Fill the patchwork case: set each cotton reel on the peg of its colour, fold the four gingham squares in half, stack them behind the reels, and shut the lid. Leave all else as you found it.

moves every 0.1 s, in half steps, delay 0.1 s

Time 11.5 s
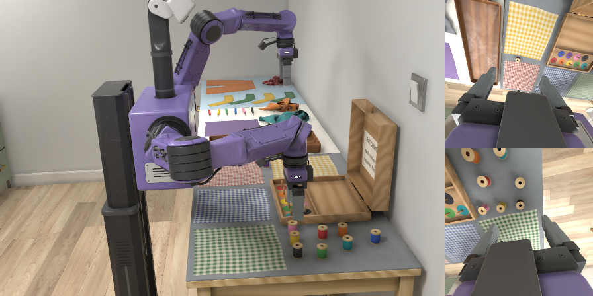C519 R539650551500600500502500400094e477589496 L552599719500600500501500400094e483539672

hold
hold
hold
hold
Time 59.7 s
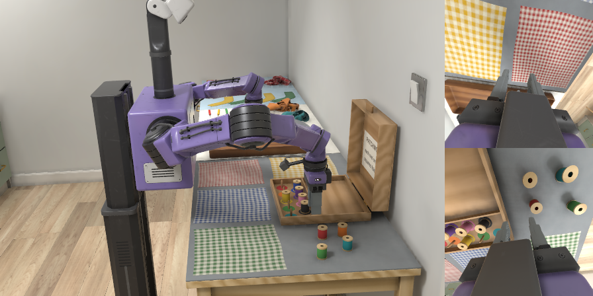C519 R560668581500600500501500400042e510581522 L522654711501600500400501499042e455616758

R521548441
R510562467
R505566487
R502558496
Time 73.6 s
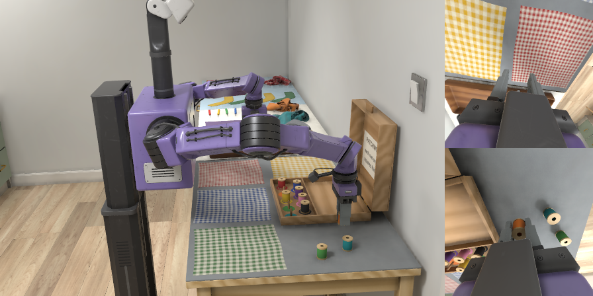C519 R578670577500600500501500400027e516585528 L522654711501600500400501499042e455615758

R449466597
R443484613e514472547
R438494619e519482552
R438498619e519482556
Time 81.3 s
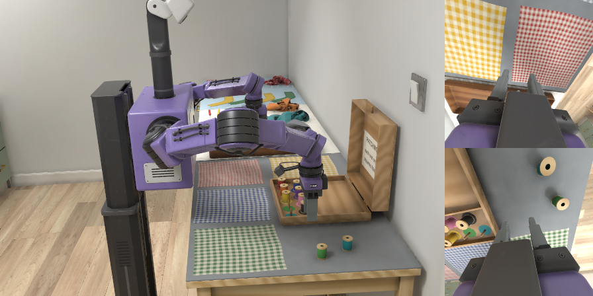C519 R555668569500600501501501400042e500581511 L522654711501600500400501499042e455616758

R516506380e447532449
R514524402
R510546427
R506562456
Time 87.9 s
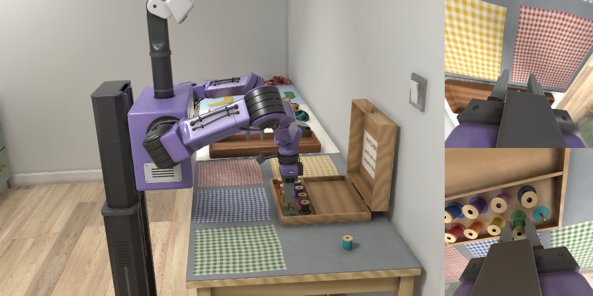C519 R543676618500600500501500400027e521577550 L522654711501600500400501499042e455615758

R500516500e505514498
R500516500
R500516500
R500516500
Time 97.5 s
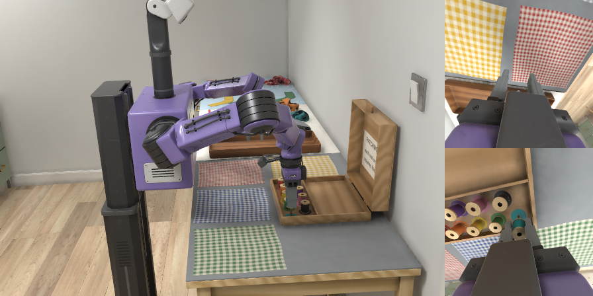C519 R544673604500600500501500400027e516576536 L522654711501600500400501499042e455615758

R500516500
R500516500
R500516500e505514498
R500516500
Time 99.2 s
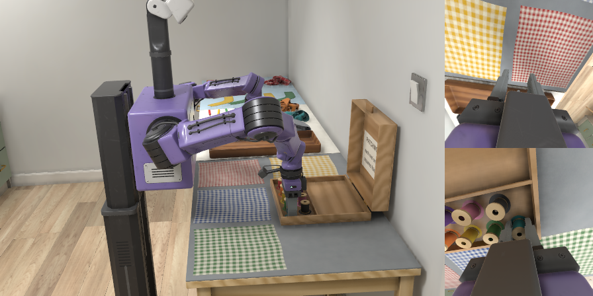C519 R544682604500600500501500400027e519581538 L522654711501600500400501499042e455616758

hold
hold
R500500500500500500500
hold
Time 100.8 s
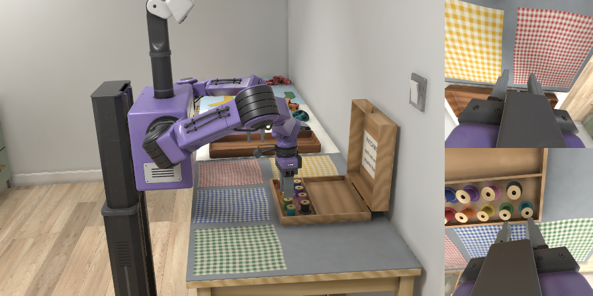C519 R540665610500600500517500401038e516573539 L523656710500600500400500506042e456611759

R457486572500448500500 L506510492500512500500
R457488572500448500500e518508549 L504510491500512500500
R457490572500448500500 L506512492500512500500
R455492576502448501500 L504512491500512500500
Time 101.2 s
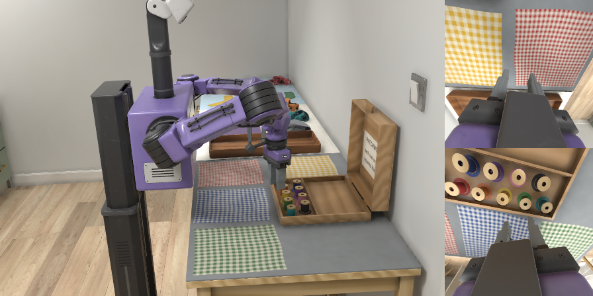C519 R534663621500600499543499410038e519573547 L524657709499600500401499512042e458607759

R452496581502448501500 L506512492500512500500
R451498585502450501500e516516571 L504512491498512499500
R450502587500450500500e516520575 L506512492498512499500
R449504588500450500500e514524579 L504512491498514499500
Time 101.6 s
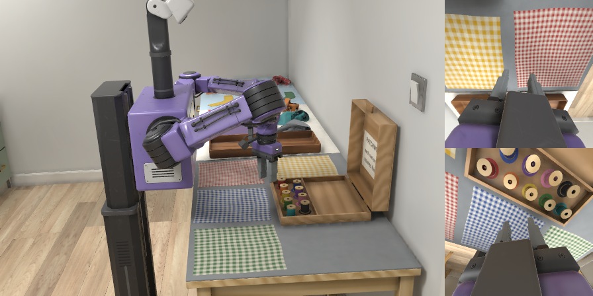C519 R526662635500600500569500427038e522575559 L525659707499600500402499519042e459604759

R449502588500448500500e509522581 L507512490500514500500
R450504587500450500500e505524579 L505512489500512500500
R451502583502452501500 L504512491500512500500
R459502573502458501500 L504510491500510500500
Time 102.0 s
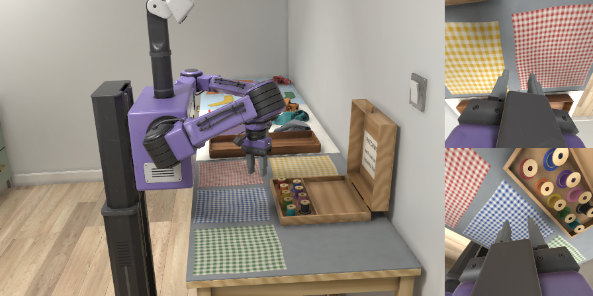C519 R519663647500600499584499446038e523578569 L526661706499600500403499525042e461602759

R464502563502464501500 L505510494501508498500
R474502547500472500500 L503508495501506498500
R481502533501480498500 L502506496
R490500520 L501502498500504500500
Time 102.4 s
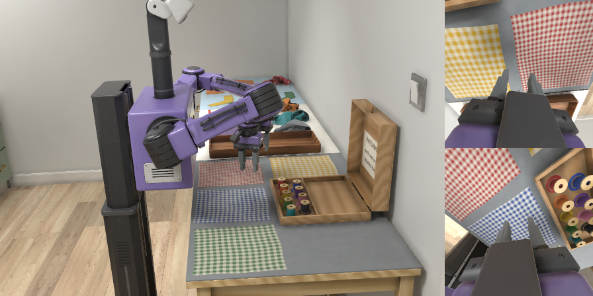C519 R513663658500600499594500465038e522581580 L527663705500600500405500530042e463600759

hold
hold
hold
hold
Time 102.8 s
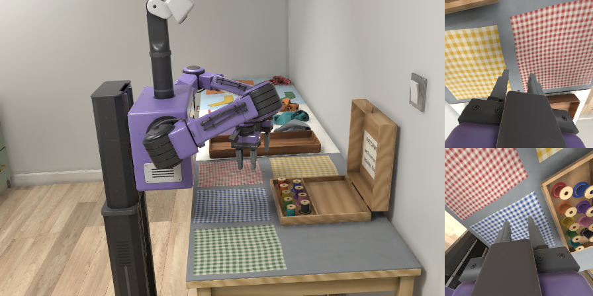C519 R512663660501600500595499469038e522581581 L527663705500600500405500531042e463599758

B500500504
B500500517
B500500535
R496500503 L497500501 B500500552
L496500503 B500500564
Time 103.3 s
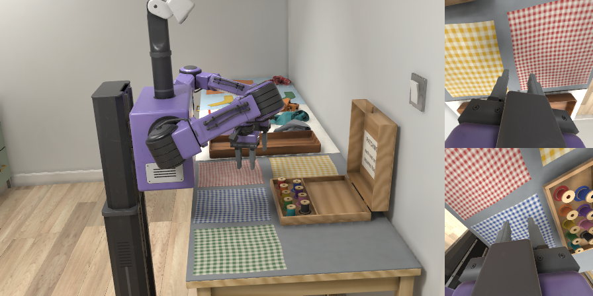C519 R510663662501600500596500473038e524581584 L523663708500600500404500527042e457599759

L496500503 B500500570
R499500502500498500500 B500500569
B500500561
B500500549
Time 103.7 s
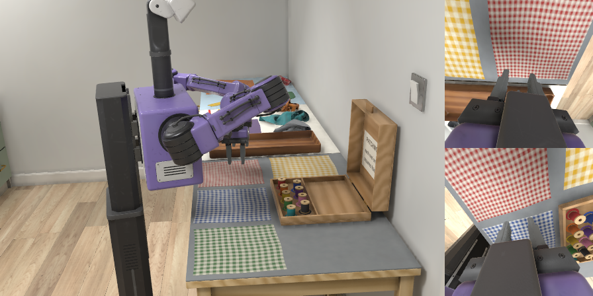C519 R501663676501600500600499491038e529581602 L506663724500600500400500509042e431600761

R501500498 L501500498 B500500533
B500500515
R504500497500502500500 L504500497
hold
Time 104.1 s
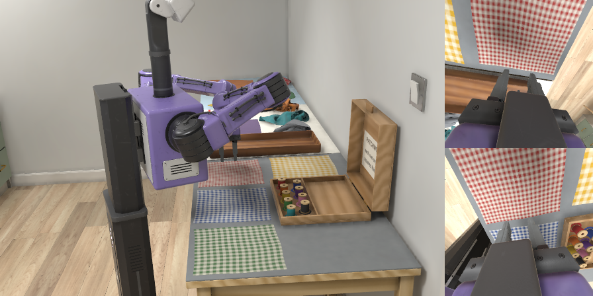C519 R495663683501600500600499503038e531581612 L495663730500600500400500498042e417600760

hold
hold
R498498499
hold
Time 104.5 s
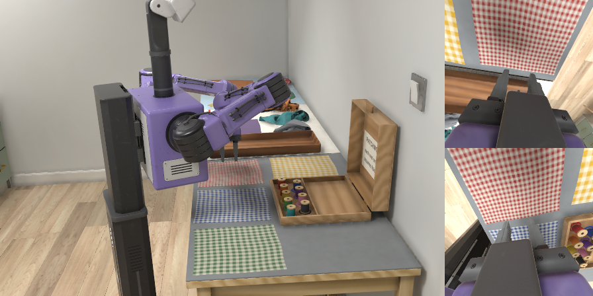C519 R496663682501600500600499502038e531581611 L495663730500600500400500499042e418599760

hold
hold
R500500500
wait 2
R500508500500500500518 L500508500500500500514
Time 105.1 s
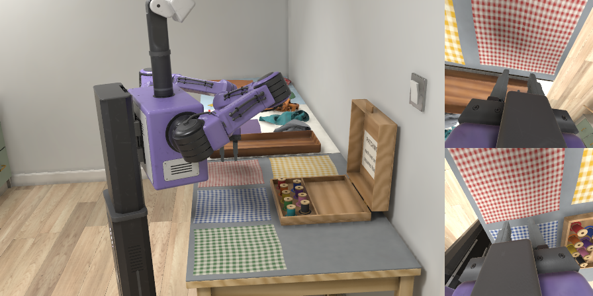C519 R496663682501600500600499501038e531581611 L495663730500600500400500499042e418599760

R501518498 L498518499
R501536498 L496536498
R502552496 L497552496
R502564496e506536510 L497564496
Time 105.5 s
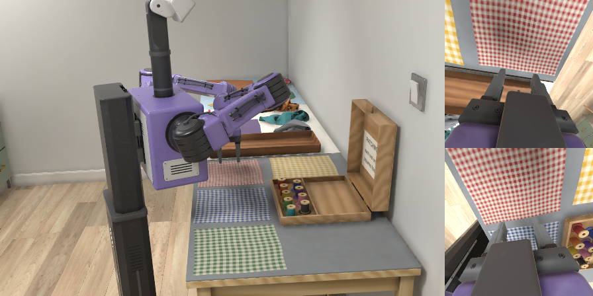C519 R496666682501600500600499502056e531583612 L495666730500600500400500499056e418600760

R504570497 L497568496
R503566499 L496566498
R501562498 L498560499
R498552499 L498552499
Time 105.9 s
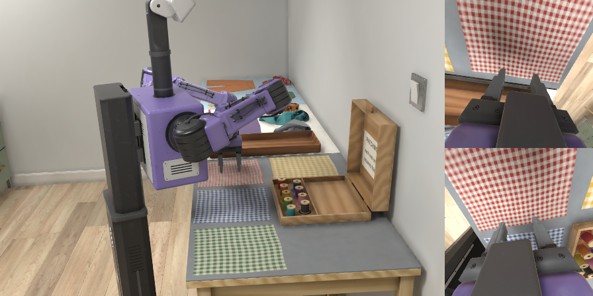C519 R497675682501600500600499501056e532587613 L495675729499600500400499499056e420599760

R498542499 L498542499
R500532500 L500532500
R500522500 L500522500
Re503512499
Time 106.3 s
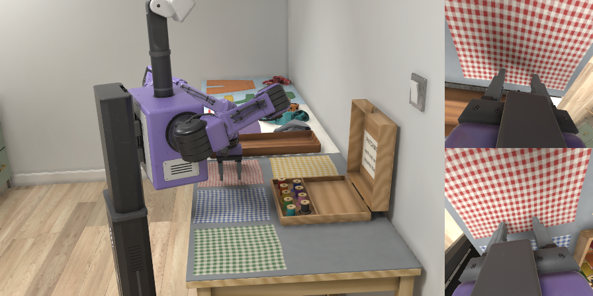C519 R496683682501600500600500502056e532591615 L495683729500600500400500499056e423598760

R500506500 L500506500
hold
hold
hold
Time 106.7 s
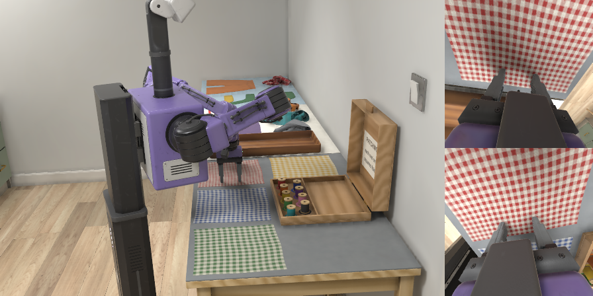C519 R497684682501600500600499501056e532592615 L495684729500600500400500499056e423598760

hold
R500502500 L500502500
R500504500 L500506500
R500506500 L500508500
R500506500 L501508498
R501506498 L501506498
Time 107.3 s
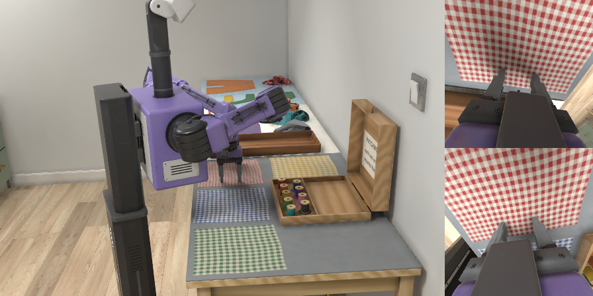C519 R497685682501600500600499501056e532593615 L495685729500600500400500499056e424598760

R501506498 L500506500
hold
hold
R500504500499500502492 L498506499500500500492
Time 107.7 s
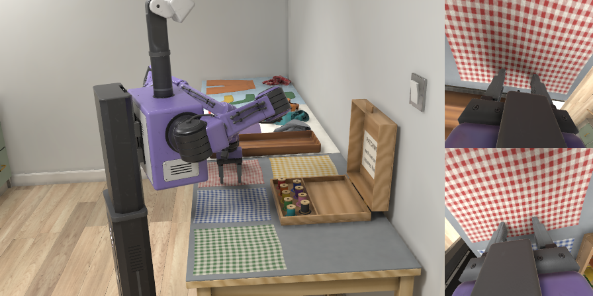C519 R496685682500600500600500501056e532593615 L495685729500600500400500498056e424597760

hold
L498506499500500500492
R500504500500500500492
L500504500499500502492
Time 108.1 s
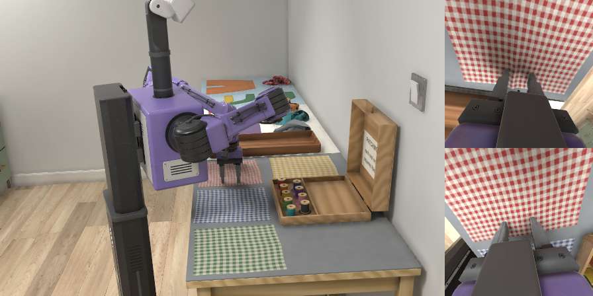C519 R496685682500600500600500501041e532593615 L495685729500600500400500499041e424598760

R500504500500500500492
L500504500500500500492
R503504499500500500492 L500506500
L499506502500500500492
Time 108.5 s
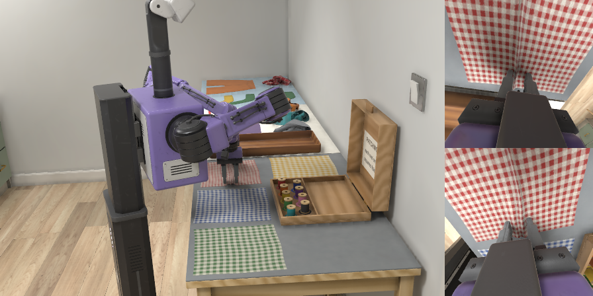C519 R496685682500600500600500501026e532593615 L495685729500600500400500499026e424598760

R501504498500500500492
L500504500499500502492
R502506501500500500492
L499506502500500500496
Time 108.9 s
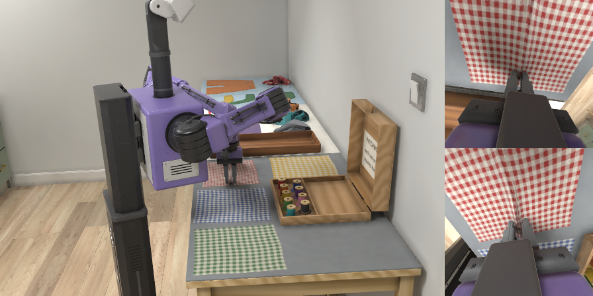C519 R496685682500600500600500501011e532593615 L495685729500600500400500498011e424597760

R502504501500500500496
L497506501500500500497
R500504500500500500497
hold
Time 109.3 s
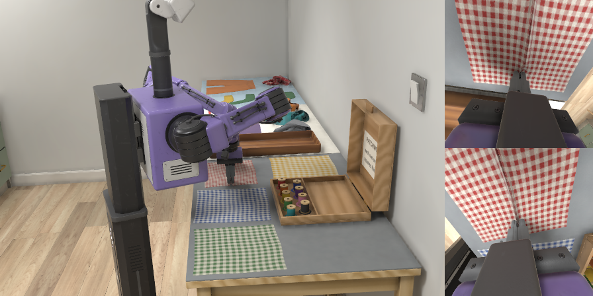C519 R497685682500600500600500501002e532593615 L495685729500600500400500498002e424598760

hold
R500506500 L497506501499500502497
hold
R500504500
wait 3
R500506500
hold
R500504500
hold
hold
R500506500
hold
hold
R500500500 L497500501
R500494500 L497494501
R500482500 L500482500
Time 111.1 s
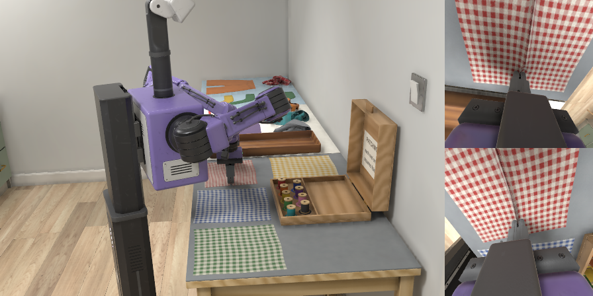C519 R496685682500600500600500501002e532593615 L495685729500600500400500498002e424598760

R500470500 L502470501
R501454498 L503454499
R501444498 L503444499
R503436499498500499500e500466487 L505436498
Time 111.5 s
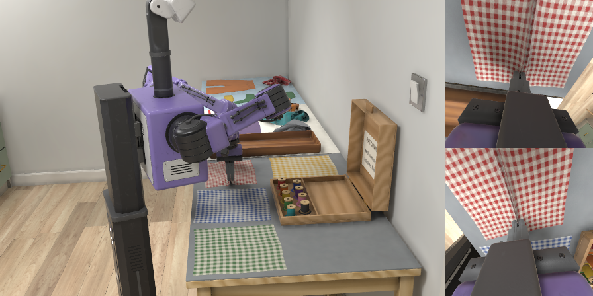C519 R497681682500600501600500501002e532589614 L495680729500600500400500498002e422598760

R503432499e501466485 L505432498
R505430498e502468483 L508430497502502501500
R508428497 L510428498
R511428496 L513428497
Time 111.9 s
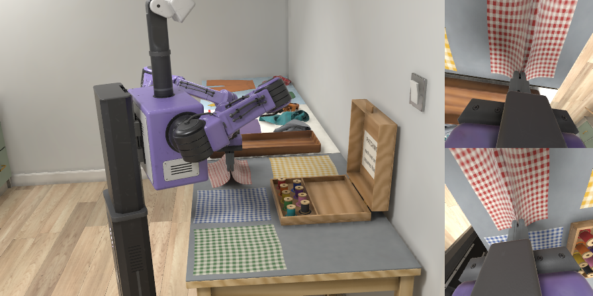C519 R497672682500600500600500501002e532585612 L496671729500600500400500498002e420598760

R513428497 L514428498
R514428498 L515430496
R517430497e501470476 L517430497
R517432497e501474476 L517432497
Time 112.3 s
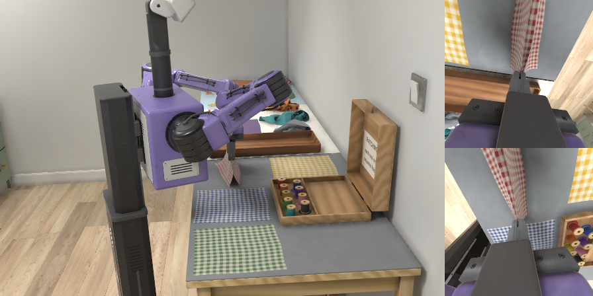C519 R499661681500600500600500501002e532579609 L498660729500600500400500499002e421594760

R515436496e502478479 L517434497
R515442496 L515442496
R513450497 L513450497
R510462498 L508464497
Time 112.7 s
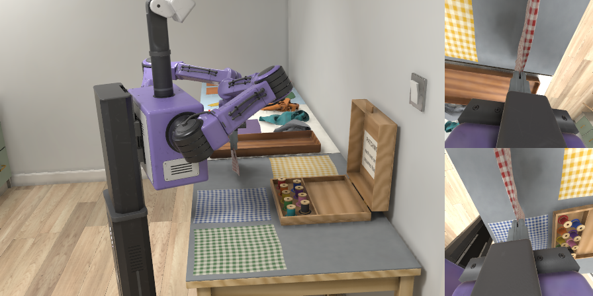C519 R501650681500600500600500501002e532575606 L500650728500600500400500499002e423588759

R505474498 L505474498
R503484499 L504484500
hold
hold
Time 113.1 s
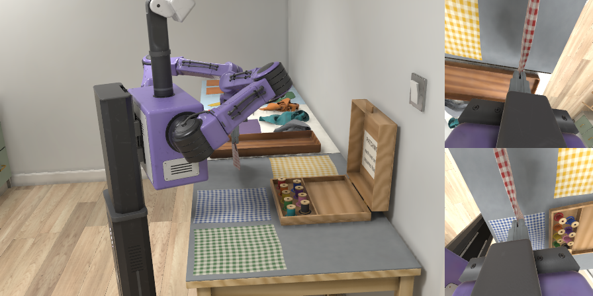C519 R502645681500600500600500501002e531572604 L502645728500600500400500499002e424585758

hold
hold
hold
hold
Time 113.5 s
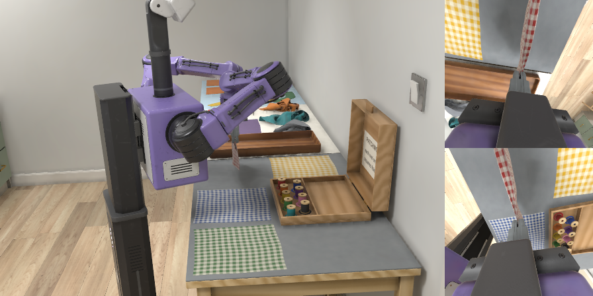C519 R502645681500600500600500501002e531572604 L502645728500600500400500499002e424585758

hold
hold
hold
R504498496 L503498495
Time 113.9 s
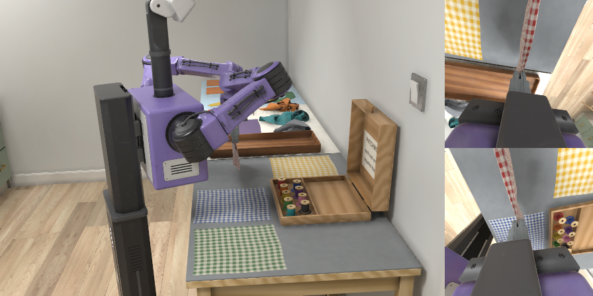C519 R502645681500600500600500501002e531572604 L502645728500600500400500499002e424585758

R507496490 L507496490
R513494482501500498500 L513494482499500497500
R520492474 L520490474
R529488465500500496500 L527488464500500496500e530472493
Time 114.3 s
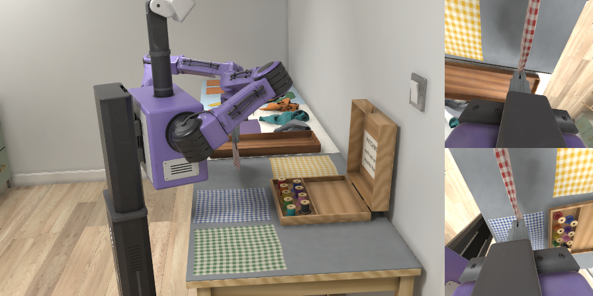C519 R504644679501600500600499501002e532572602 L503644727500600500400500499002e426582758

R536484455 L535484457500500496500
R545480446500498496500e519492440 L543480446499498493500
R551478438500498496500e520492429 L551478438499498493500
R557478430499498493500e519494422 L556476429500498491500
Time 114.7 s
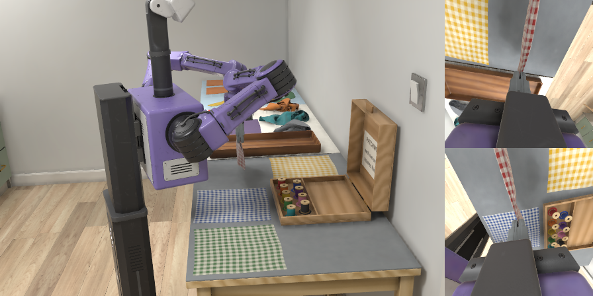C519 R508642674502600500600498501002e534570596 L507643721502600500400502499002e431578756

R560478425499500493500e515492416 L559478427500500491500
R561482423500500491500e512494414 L561480423498500490500
R562484421500500491500e510496413 L562484421498500490500
R564490422498500490500e508500412 L562488421499500488500
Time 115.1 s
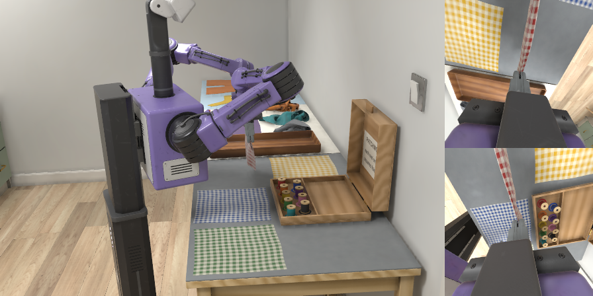C519 R518639662506600501600494502002e537569580 L517639709507600501400507498002e444568750

R564492422499500488500e504504412 L565492421499500488500
R565496421499500488500e501508413 L565496421499500488500
R565498421499500488500e499512412 L565498421499500488500
R565500421499500488500e497514413 L565498421499500488500
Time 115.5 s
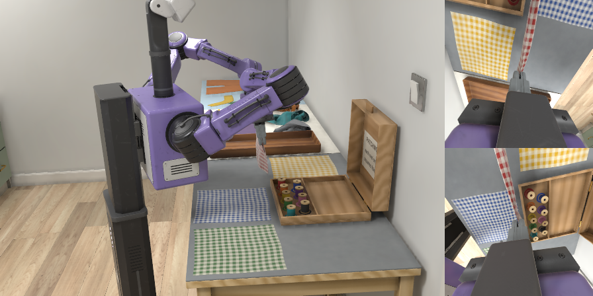C519 R528638650512599501599488502002e538570566 L527638697512599500401512498002e455562743

R564500422499500488500e494518414 L564500422500500487500
R564500422499500488500e489522414 L564498422500500487500
R564500422499500488500 L564500422500500487500
R563500420499500488500 L565498421499500488500
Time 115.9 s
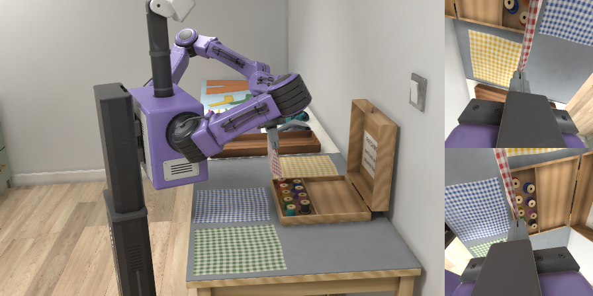C519 R537638639517599501599483502002e537572556 L535638687517599501401517498002e463560737

R565500421499500488500 L565500421499500488500
R565500423499500488500 L568500422499500488500
R568502427499500488500e480538425 L570502428500500487500
R574504432499500488500 L574504432500500487500e557508439
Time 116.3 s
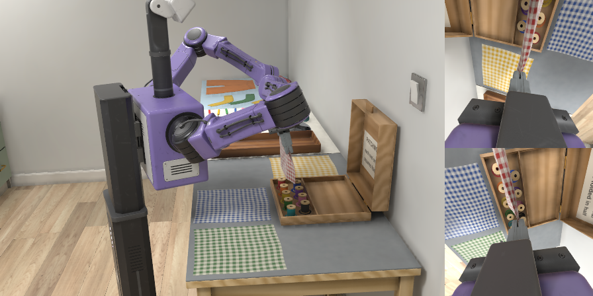C519 R547638627523597501597477502002e534576543 L545637675522597500403522498002e473559727

R579506437500500487500 L578504438499498484500e556514443
R584508444499500484500 L586508445500498482500e553520444
R588512450500500482500 L590510451500500482500
R593514457498500481500 L595512458501500480500
